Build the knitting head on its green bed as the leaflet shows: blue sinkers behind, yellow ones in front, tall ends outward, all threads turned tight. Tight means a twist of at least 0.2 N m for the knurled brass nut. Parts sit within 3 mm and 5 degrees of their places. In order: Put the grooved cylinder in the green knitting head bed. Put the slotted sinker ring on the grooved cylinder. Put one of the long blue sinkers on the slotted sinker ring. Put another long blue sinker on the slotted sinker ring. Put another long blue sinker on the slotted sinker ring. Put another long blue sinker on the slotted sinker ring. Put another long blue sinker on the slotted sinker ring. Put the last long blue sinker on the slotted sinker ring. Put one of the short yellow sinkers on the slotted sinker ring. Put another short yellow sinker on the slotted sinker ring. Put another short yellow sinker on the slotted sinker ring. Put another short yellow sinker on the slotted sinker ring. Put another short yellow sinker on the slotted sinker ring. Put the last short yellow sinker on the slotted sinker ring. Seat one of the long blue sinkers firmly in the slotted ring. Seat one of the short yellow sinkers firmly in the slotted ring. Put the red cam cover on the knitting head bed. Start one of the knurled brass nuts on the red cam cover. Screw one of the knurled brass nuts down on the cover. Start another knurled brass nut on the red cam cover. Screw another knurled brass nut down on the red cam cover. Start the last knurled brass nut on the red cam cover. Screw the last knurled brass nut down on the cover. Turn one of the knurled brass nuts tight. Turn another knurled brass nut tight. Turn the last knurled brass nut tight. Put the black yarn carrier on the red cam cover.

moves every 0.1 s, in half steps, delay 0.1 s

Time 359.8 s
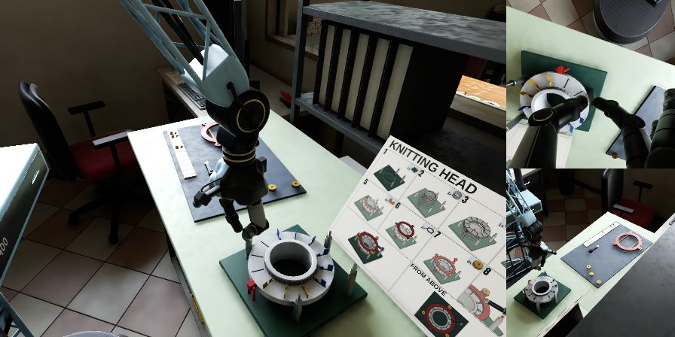C535 R494623375501600500434501575008t500483676i530623658m500514678r470622659e434461339

R438506623500510500500
R439506622502510501500
R441506622502508501500
R439506622502508501500
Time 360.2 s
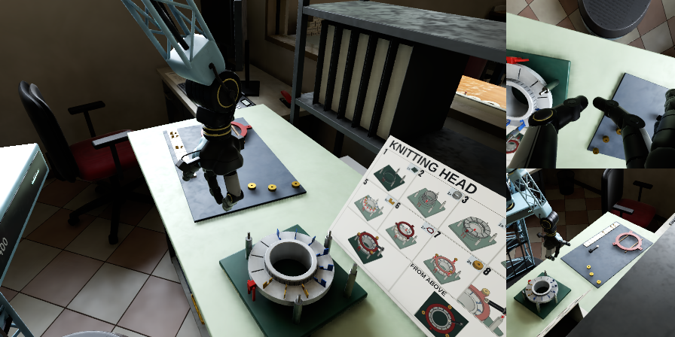C535 R482624400501600499439501579008t500483676i530624657m500514678r470624657e432460356

R441506622500508500500
R441506622500510500500
R441506622502510501500
R439506622502508501500
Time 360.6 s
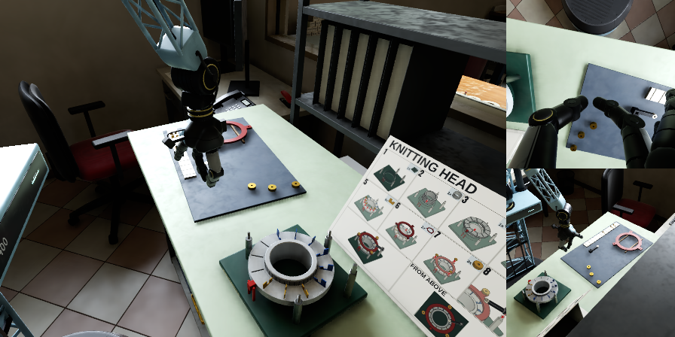C535 R469625425501600499444502583008t500483676i530624657m500514678r470624657e430461372

R439506622500508500500
R440506624500508500500
R440506624502510501500
R441506622502510501500
